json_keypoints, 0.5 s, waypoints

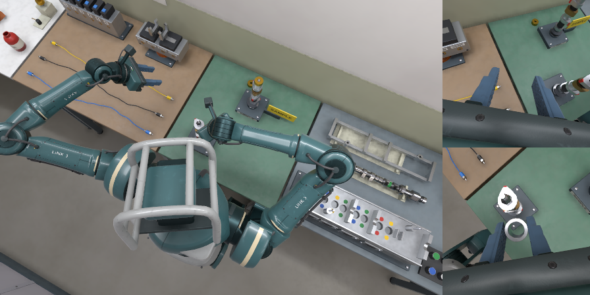R 309 72 260, 20 37 -91, 89 -46 1, 31. L 387 334 289, 58 -39 -71, -56 -83 0, 50. Base. Camera 35 -111 1162, 24 12 -96, 45 -89 0
{"right": {"points": [284.9, 27.4, 369.1, 286.5, 83.8, 260.2, 332.0, 60.2, 260.7]}, "left": {"points": [317.3, 381.3, 374.7, 367.2, 305.2, 288.9, 406.6, 363.7, 289.0]}, "base": [0.0, 0.0, 0.000]}

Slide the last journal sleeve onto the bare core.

{"right": {"points": [285.4, 45.6, 377.0, 286.8, 100.8, 268.1, 327.9, 82.3, 268.6]}, "left": {"points": [318.1, 382.7, 374.3, 366.9, 305.9, 288.5, 407.2, 363.7, 288.7]}, "base": [-0.5, -0.1, 0.000]}
